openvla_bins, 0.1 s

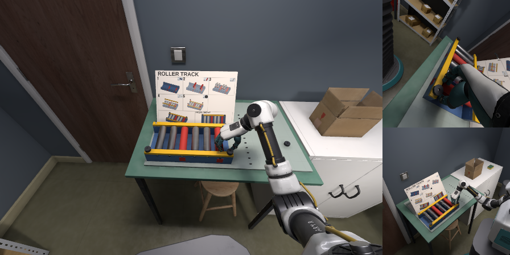R 154 89 697, 0 71 71, -100 -3 3, 32, tips 15 23 124, 24 70 126, 6 70 125, -10 40 66, -21 39 60. Base. Camera 653, 0 -71 -71

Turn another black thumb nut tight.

131 137 120 128 128 128 87 128 128 128 128 129 128 128 128 128 128 128 128 128 128 128 128 128 128
